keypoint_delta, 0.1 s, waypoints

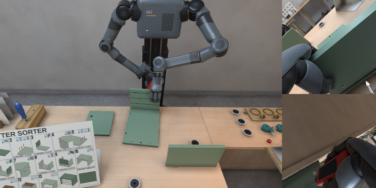R 69 783 1045, -26 -3 -97, 85 47 -24, 35, tips 8 21 122, 26 69 124, 6 76 124, -15 69 121. L 85 720 863, 0 100 -1, 15 1 99, 13, tips 16 -37 122, 25 -67 125, 6 -66 124, -14 -66 121. Base. Camera 830, 0 62 78, 100 -1 0

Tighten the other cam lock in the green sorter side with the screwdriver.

R449491452427488565388464539t509546480i498473489m500483495r501492498 L501490500503500524497501480t501514501i501490500m500489500r499491500 B500500500
